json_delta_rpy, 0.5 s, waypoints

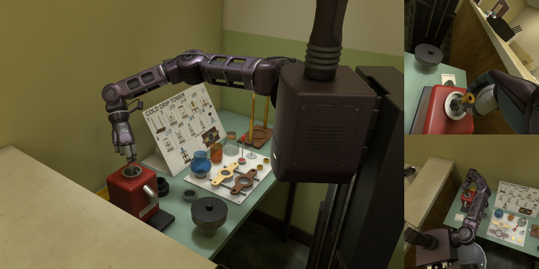R 529 -214 268, 0 0 -100, -42 91 0, 18, tips 12 24 104, 20 54 105, 5 54 105, -8 36 47, -18 35 43. Base. Camera 245 653 860, 6 -86 -50, -100 -6 0

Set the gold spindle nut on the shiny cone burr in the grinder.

{"arm": {"position": {"x": 0.0, "y": 1.1, "z": -12.0}, "grip": 0.04, "thumb": {"thumb_x": 1.5, "thumb_y": 14.5, "thumb_z": -4.4}, "index": {"index_x": -0.9, "index_y": -6.1, "index_z": -1.8}, "middle": {"middle_x": -0.4, "middle_y": -7.9, "middle_z": -3.1}, "ring": {"ring_x": -0.1, "ring_y": -0.7, "ring_z": 0.5}, "little": {"little_x": 0.3, "little_y": 0.0, "little_z": 0.0}}, "base": {"forward": 0.1, "left": -0.1, "turn_left": 0.0}}
